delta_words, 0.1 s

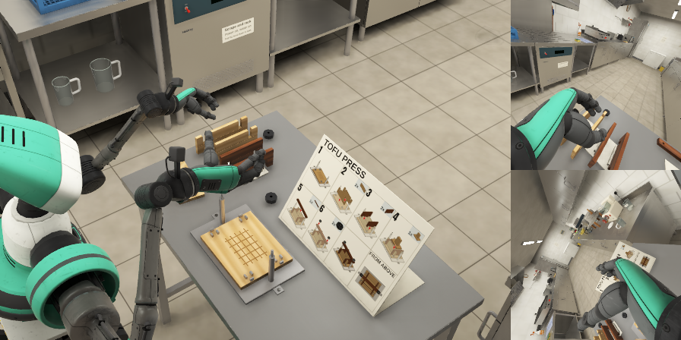R -38 863 941, 24 4 97, 93 26 -24, 96, tips 15 -12 123, 21 106 124, 4 106 125, -13 107 122, -28 104 102. L -123 1180 1443, 79 61 -2, -3 1 -100, 33, tips 15 -22 125, 24 -70 126, 7 -70 125, -10 -41 66, -21 -39 59. Base. Camera 1409, 0 70 71, 100 -1 0

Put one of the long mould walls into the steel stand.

R right 0 L right 12 down 16 away 9 ccw 7 tipleft 6 close 1t500499500i500500500m500500500r500500501l501500501 B500500500
